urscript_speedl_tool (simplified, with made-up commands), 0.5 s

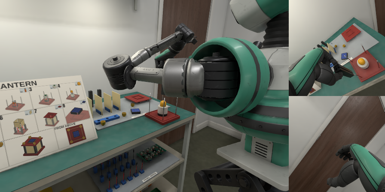R 513 84 1118, -26 77 59, -31 -64 70, 71, tips 15 4 125, 21 90 125, 4 90 125, -12 90 122, -27 91 109. L 107 146 812, 0 100 0, 64 0 -77, 5, tips 16 -33 124, 15 -61 125, 7 -45 63, -10 -43 56, -22 -42 51. Base. Camera 416, 1 30 95, 100 -4 0

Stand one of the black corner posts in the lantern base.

right: speedl(in_tool([0.000, 0.000, 0.000, 0.00, 0.00, 0.00]), a=5)
right: rq_move(65)
right: set_thumb([0.000, 0.000, 0.000])
right: set_index([0.000, 0.000, 0.000])
right: set_middle([0.000, 0.000, 0.000])
right: set_ring([0.000, 0.000, 0.000])
right: set_little([0.000, 0.000, 0.000])
left: speedl(in_tool([0.016, 0.003, 0.033, 0.04, 0.03, 0.03]), a=5)
left: rq_move(255)
left: set_thumb([0.000, 0.000, 0.000])
left: set_index([0.000, 0.000, 0.000])
left: set_middle([0.000, 0.000, 0.000])
left: set_ring([0.000, 0.000, 0.000])
left: set_little([0.000, 0.000, 0.000])
set_base([0.000, 0.000, 0.000])
